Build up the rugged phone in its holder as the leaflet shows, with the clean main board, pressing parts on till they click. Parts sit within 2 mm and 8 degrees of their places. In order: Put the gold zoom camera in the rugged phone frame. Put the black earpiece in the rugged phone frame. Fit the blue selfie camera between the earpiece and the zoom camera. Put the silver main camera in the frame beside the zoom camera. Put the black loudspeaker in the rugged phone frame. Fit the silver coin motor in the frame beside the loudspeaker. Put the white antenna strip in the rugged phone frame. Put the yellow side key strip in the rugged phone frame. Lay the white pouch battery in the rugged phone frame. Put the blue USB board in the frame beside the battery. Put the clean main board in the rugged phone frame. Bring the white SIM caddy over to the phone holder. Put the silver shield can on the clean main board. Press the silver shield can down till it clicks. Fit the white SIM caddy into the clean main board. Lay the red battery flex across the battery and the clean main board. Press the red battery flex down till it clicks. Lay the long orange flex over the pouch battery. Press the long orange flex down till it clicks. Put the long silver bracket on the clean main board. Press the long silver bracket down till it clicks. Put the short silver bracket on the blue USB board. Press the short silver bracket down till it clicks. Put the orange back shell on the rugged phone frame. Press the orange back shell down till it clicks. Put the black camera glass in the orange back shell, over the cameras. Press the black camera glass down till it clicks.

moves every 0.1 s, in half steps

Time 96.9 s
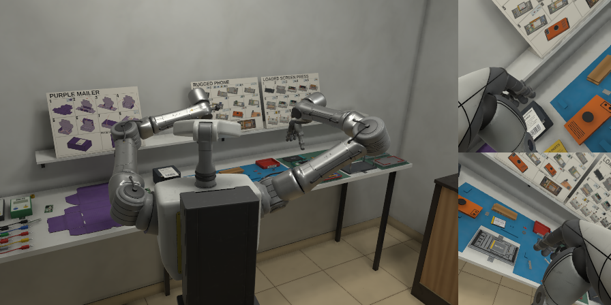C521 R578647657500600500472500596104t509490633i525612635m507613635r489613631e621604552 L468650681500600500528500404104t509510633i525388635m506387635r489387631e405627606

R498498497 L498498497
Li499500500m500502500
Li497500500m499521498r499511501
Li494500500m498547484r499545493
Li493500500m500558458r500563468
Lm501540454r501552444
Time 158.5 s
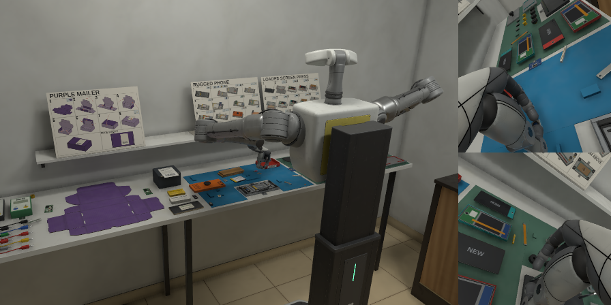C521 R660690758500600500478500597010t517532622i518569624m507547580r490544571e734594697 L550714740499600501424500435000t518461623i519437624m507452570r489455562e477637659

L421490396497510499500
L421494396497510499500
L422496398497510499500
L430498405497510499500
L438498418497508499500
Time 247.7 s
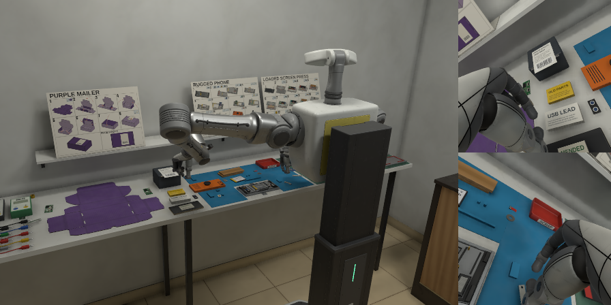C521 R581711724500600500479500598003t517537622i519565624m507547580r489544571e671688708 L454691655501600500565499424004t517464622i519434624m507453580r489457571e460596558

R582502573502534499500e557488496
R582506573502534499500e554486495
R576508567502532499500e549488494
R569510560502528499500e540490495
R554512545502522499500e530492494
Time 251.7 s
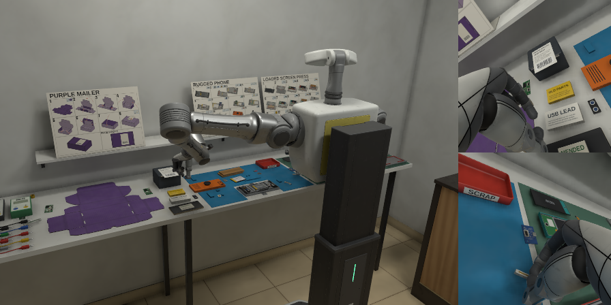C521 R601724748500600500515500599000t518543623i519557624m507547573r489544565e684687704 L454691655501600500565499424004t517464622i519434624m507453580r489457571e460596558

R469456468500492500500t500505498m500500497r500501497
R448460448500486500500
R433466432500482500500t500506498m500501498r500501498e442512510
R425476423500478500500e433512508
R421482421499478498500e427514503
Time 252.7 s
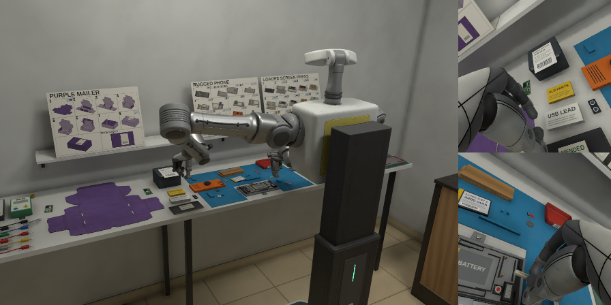C521 R563713711500600501479499598000t518543623i519557624m507548570r489545562e651692704 L454691655501600500566499424004t517464622i519434624m507453580r489457571e460596558

R435496435498482501500
R448496448498484501500
R464498461500488500500
R480498477
R493498490499496503500
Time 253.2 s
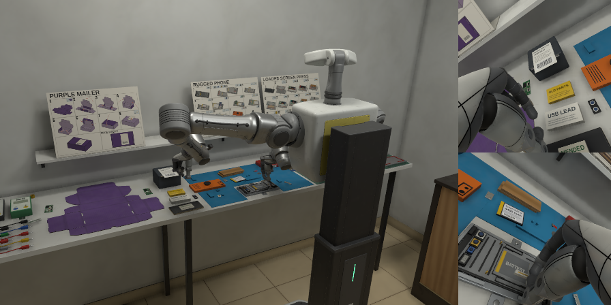C521 R552712701501600501469499595000t518543623i519557624m507548570r489545562e639694701 L454691655501600500565500424004t517464622i519434624m507453580r489457571e460596558

Re500496507
hold
hold
R496510498
R489520495
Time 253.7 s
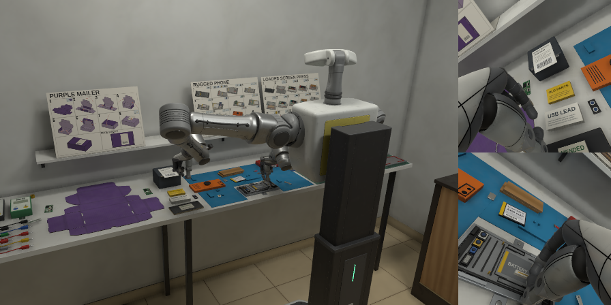C521 R551714701500600500468500595000t518543623i519557624m507548570r489545562e639693702 L454691655501600500565500424004t517464622i519434624m507453580r489457571e460596558

R488530496
R491532497t500506498r500501500
R496532498t500506498
R502526499t500505497
R503520501t500505497
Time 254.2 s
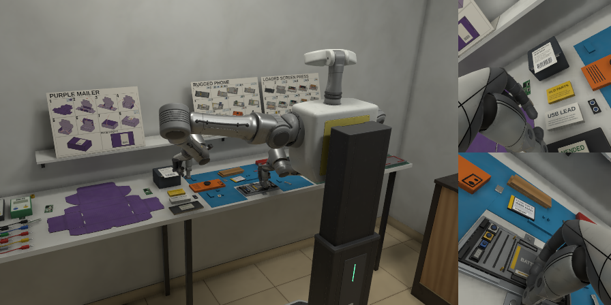C521 R549722700500600500468500595000t518543622i519557624m507548570r489546562e640695699 L454691655501600500565500424004t517464622i519434624m507453580r489457571e460596558

R503514501t500506497e501498502
R502508499t500506498e499496503
R503502498t500506498e498498501
R505502497t500506498
R506502498t500506498
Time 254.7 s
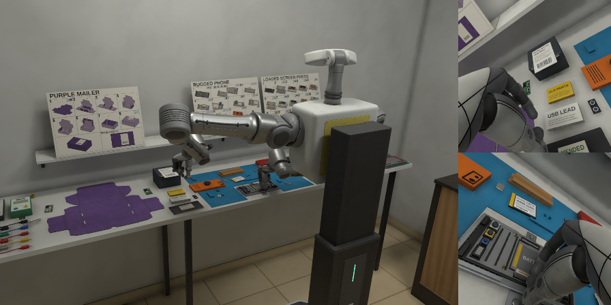C521 R549723700500600501468499595000t518542622i519557624m507548570r489546562e640695699 L454691655501600500566499424004t517464622i519434624m507453580r489457571e460596558

R508502497t500506498
R508502497t500506498
R508502497t500506498
R506500498t500506498
Rt500506498
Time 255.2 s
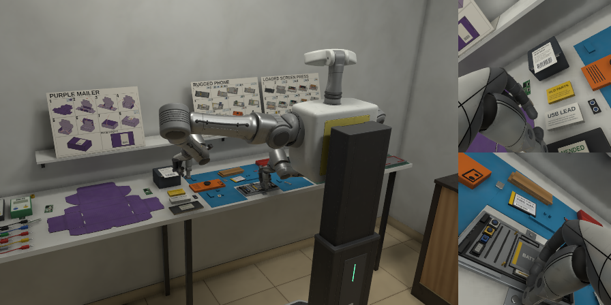C521 R550724700500600500468499595000t518542623i519557624m507548570r489546562e641695699 L454691655501600500566499424004t517464622i519434624m507453580r489457571e460596558

Rt500506498
R501498497t500506498
R498500497t500506498
Rt500506498
R499498498t500506498
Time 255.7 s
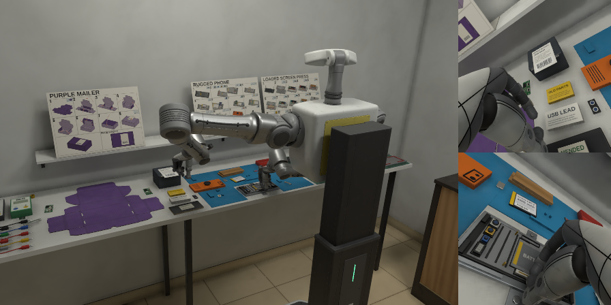C521 R550724700500600500468500595000t518543623i519557624m507548570r489546562e641695699 L455691655501600500565500424004t517464622i519434624m507453580r489457571e460596558

R500498500t500506498
R503498501t500506497
R504500499t500506497
R504500499500502500500t499506497
Rt499506498
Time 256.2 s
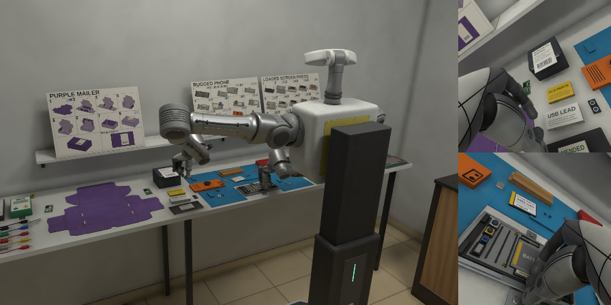C521 R550724700500600500469500595000t518542623i519557624m507548570r489546562e641695699 L454691655501600500566499424004t517464622i519434624m507453580r489457571e460596558

Rt499506498
Rt499506498
Rt499506498
Rt500504498i501496498
Rt500501499i500499499
Rt500499500i500501500
hold
Rt500499500i500502500
Rt500498500
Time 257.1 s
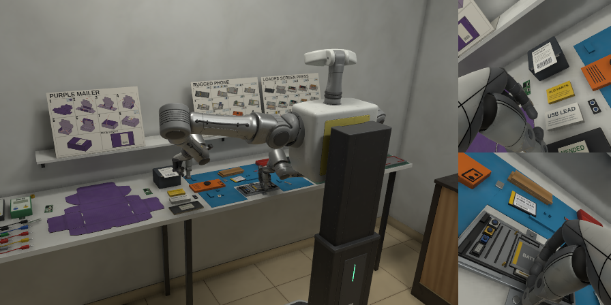C521 R550724700500600500469500595000t518541623i520559624m507548570r489546562e641695699 L454691655501600500565500424004t517464622i519434624m507453580r489457571e460596558

Rt499497500i499504500m500500502r500499502
Rt499494500i499506500m500498504r500498505
Rt499496500m500498505r500498507
Rm500498505r500499506
Rm500500502
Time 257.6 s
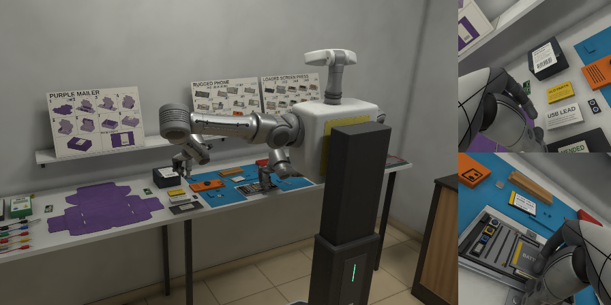C521 R550724700500600500469500595003t517536623i519565624m507546575r489544569e641695699 L454691655501600500565500424004t517464622i519434624m507453580r489457571e460596558

R502488499m500500502r500500502
R504474499m500500502
R508460502
R515452504m500501502r500500501e494488516
R519456507
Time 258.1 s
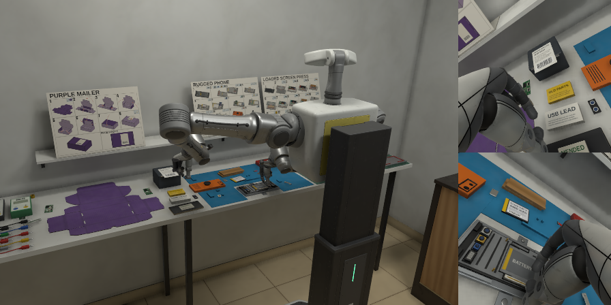C521 R552716700500600500469500595003t517536623i519565624m507546579r489544571e640694700 L454691655501600500565500424004t517464622i519434624m507453580r489457571e460596558

R521466506
R514480503m499501501
hold
hold
hold
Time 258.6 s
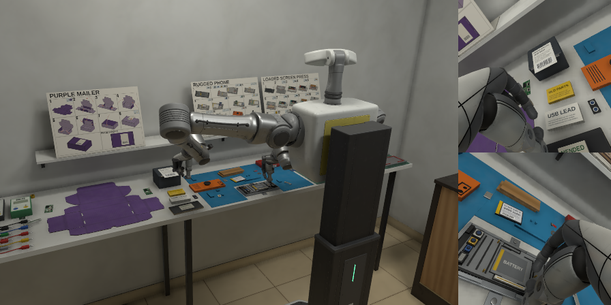C521 R554712701500600500469500595003t517536623i519565624m506547580r489544572e641693702 L454691655501600500565500424004t517464622i519434624m507453580r489457571e460596558

R512496511500494500500
R525494527500486500500
R542494544500478500500
R555494557500472500500e590464553
R567494571498466501500e614450559
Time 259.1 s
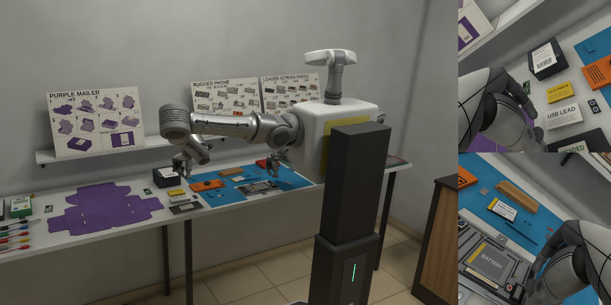C521 R561712710500600500455500589004t517536623i519565624m506547580r489544572e654689709 L454691655501600500565500424004t517464622i519434624m507453580r489457571e460596558

R572494579498462501500e628438554
R574496583500460500500e633428544
R576496582501458502500e629416534
R576498582499458503500e624406528
R574498583498460501500
